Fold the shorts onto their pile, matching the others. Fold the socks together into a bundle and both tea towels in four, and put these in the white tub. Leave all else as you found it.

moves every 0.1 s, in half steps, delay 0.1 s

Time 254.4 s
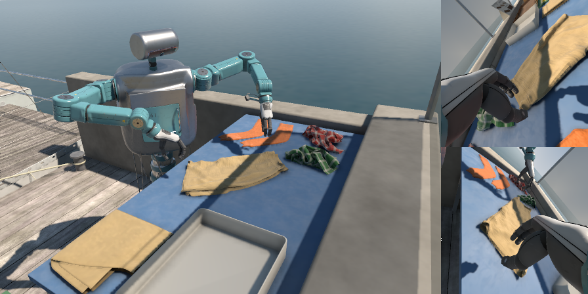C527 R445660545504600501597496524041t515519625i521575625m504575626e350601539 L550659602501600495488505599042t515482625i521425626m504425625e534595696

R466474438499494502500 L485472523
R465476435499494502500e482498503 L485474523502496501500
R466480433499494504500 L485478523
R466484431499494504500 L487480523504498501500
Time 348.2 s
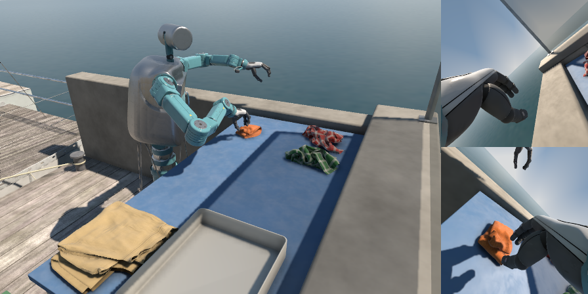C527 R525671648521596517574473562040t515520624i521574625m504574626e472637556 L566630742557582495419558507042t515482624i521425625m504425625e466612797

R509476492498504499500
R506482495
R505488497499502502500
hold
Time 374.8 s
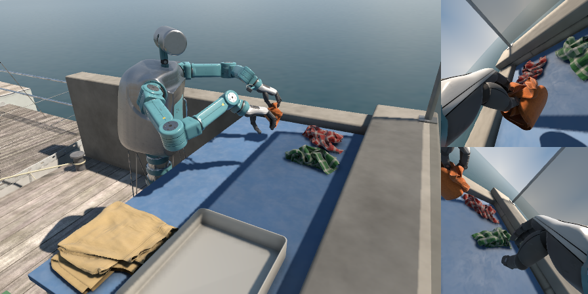C527 R545641570534594505593466514040t515520624i521574625m504574626e453622516 L564645645518598501402518498003t514452622i520434624m504433624e509610714

B499487491
B499478485
B499470481
B498463476
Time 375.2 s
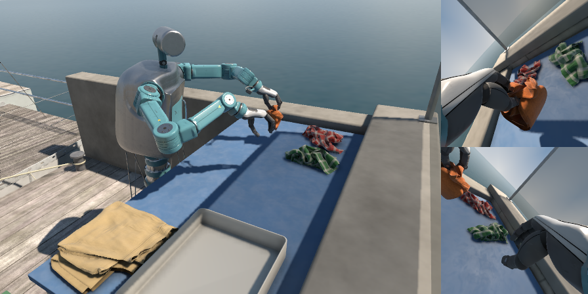C527 R542641558534594504593466511040t515520624i521574625m504574626e449622510 L563645633518598500402518501003t514452622i520434624m504433624e510610706

B497456471
B496450467
B496444464
B496440461
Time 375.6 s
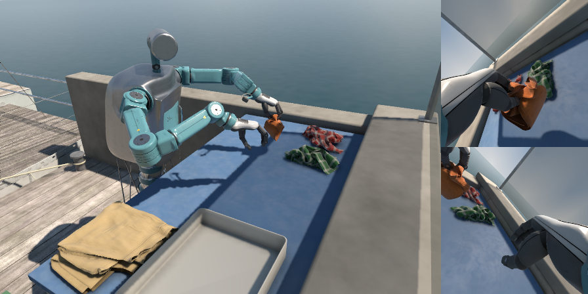C527 R529641526534594501594466502040t515520624i521574625m504574626e434622488 L557645598518598498402518510003t514452622i520434624m504433624e511610678

B496436458
B495434456
B494432455
B494431454
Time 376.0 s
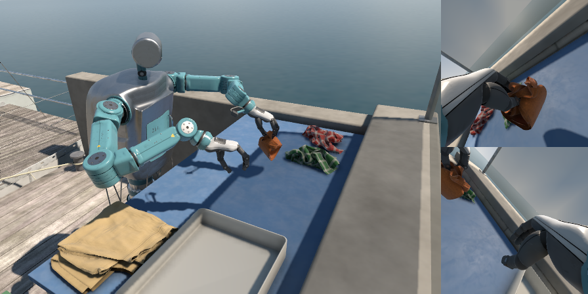C527 R507641483534594497593466490040t515520624i521574625m504574626e408622458 L544645551517598496404518523004t514452623i520434624m504433624e508610637

B495431454
B495432455
B495434457
B495437459
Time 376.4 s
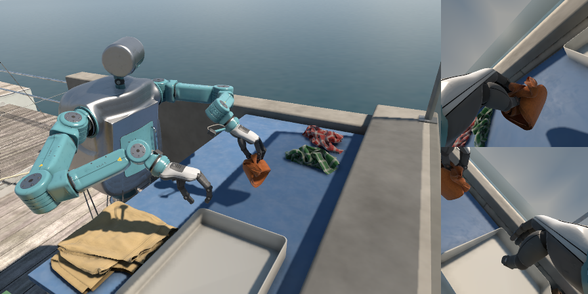C527 R472641436533594491591466475040t515520624i521574625m504574626e367622424 L520645497516598493409518537004t515452623i520434624m504433624e497610582

B496442461
B496447464
R501500502 B497452468
B498458473
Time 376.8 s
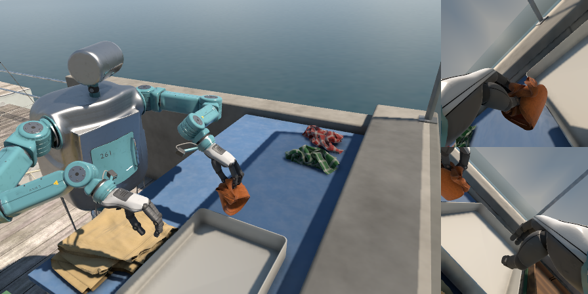C527 R447641409532594488588466466040t515520624i521574625m504574626e344622409 L500645465516598492413518546003t515452623i520434625m504433624e487610556

B498465477
B498472482
B499480487
B500489493
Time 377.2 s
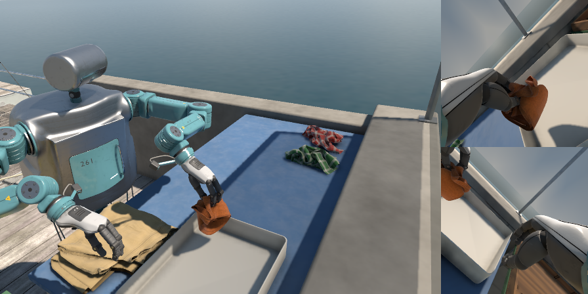C527 R428641392531594486585466461040t515520624i521574625m504574626e323622398 L485645445515598491416518552003t515452623i520434625m504433624e477610534

hold
hold
hold
hold
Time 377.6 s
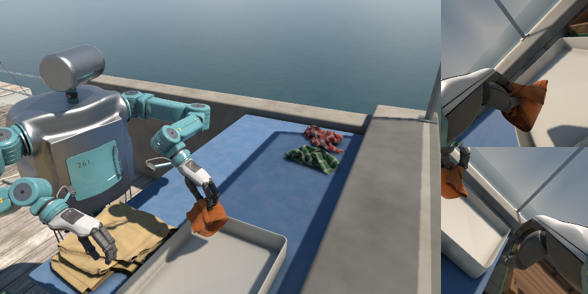C527 R426641391531594486585466460040t515520624i521574625m504574626e320622397 L484645443515598491417518552003t515452623i520434625m504433624e476610531

hold
hold
hold
hold
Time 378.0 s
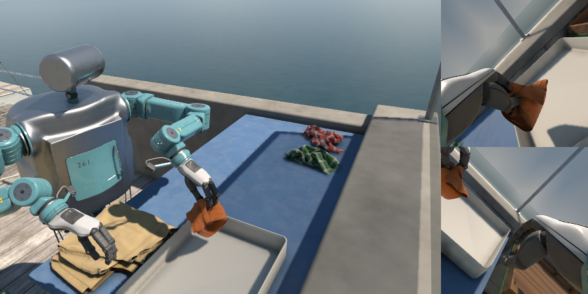C527 R426641391531594486585466460040t515520624i521574625m504574626e320622397 L484645443515598490417518552003t515452623i520434625m504433624e476610531

hold
hold
hold
hold
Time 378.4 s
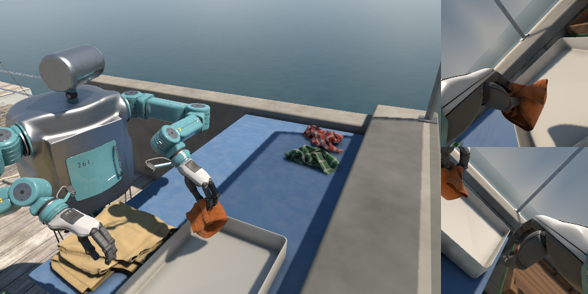C527 R426641391531594486585466460040t515520624i521574625m504574626e320622397 L484645443515598491417518552003t515452623i520434625m504433624e476610531

hold
hold
hold
hold
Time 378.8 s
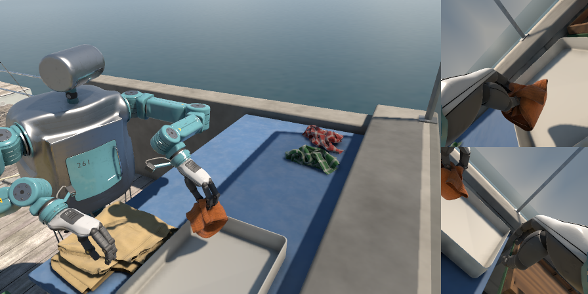C527 R426641391531594486585466460040t515520624i521574625m504574626e320622397 L484645443515598491417518552003t515452623i520434625m504433624e476610531

hold
hold
hold
hold
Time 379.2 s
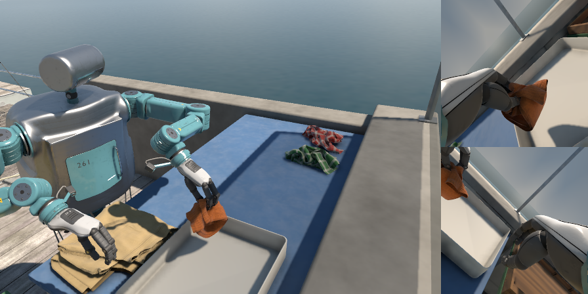C527 R426641391531594486585466460040t515520624i521574625m504574626e320622397 L484645443515598491417518552003t515452623i520434625m504433624e476610531

hold
hold
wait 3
L504502499
L511506497
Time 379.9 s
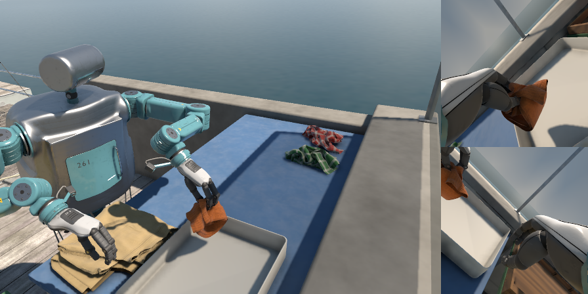C527 R426641391531594486585466460040t515520624i521574625m504574626e320622397 L484645443515598490417518552003t515452623i520434625m504433624e476610531

L518512495
L520514496
L525518495
L529522494499500498500
